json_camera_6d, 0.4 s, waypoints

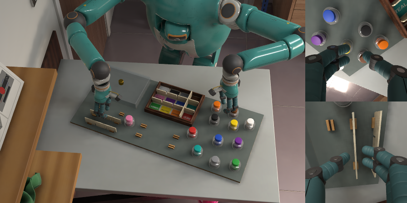R -196 38 1887, 0 66 75, -40 69 -61, 20, tips 0 -19 146, 12 18 146, -12 18 146. L 285 13 1787, 3 61 79, -37 -73 58, 22, tips 0 20 145, 12 -19 147, -12 -19 147. Base. Camera 1577, -3 -61 -79
{"right": {"position": [-0.196, 0.038, 1.887], "rotation": [0.918, 0.301, -0.258, -0.396, 0.690, -0.606], "gripper": 0.020, "thumb": [0.000, -0.019, 0.146], "index": [0.012, 0.018, 0.146], "middle": [-0.012, 0.018, 0.146]}, "left": {"position": [0.285, 0.013, 1.787], "rotation": [-0.930, 0.304, -0.205, -0.366, -0.730, 0.578], "gripper": 0.022, "thumb": [0.000, 0.020, 0.145], "index": [0.012, -0.019, 0.147], "middle": [-0.012, -0.019, 0.147]}, "base": [0.000, 0.000, 0.000]}

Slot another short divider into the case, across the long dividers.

{"right": {"position": [-0.194, 0.053, 1.906], "rotation": [0.919, 0.300, -0.258, -0.395, 0.691, -0.606], "gripper": 0.004, "thumb": [0.000, -0.011, 0.146], "index": [0.012, 0.009, 0.147], "middle": [-0.012, 0.009, 0.147]}, "left": {"position": [0.285, 0.013, 1.787], "rotation": [-0.930, 0.304, -0.205, -0.366, -0.730, 0.578], "gripper": 0.022, "thumb": [0.000, 0.020, 0.145], "index": [0.012, -0.020, 0.147], "middle": [-0.012, -0.020, 0.147]}, "base": [0.000, 0.000, 0.000]}
